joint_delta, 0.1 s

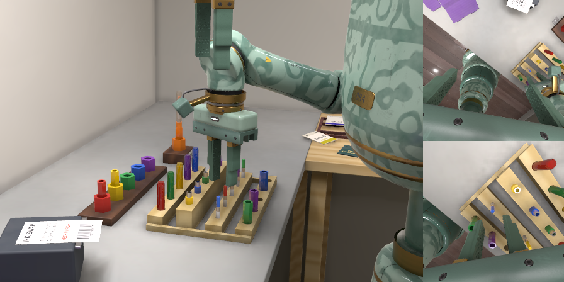R joints -10 -3 -1 120 124 139 93, 282 -225 900, 1 0 -100, 56 -83 0, 30. L joints 85 6 -84 102 124 -119 136, 346 -42 1139, 0 0 -100, 0 -100 0, 110. Torso joints 474. Base. Camera 506 709 1238, -20 -94 -28, -98 21 2

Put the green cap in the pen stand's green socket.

R436497452516535425592500 B500500500
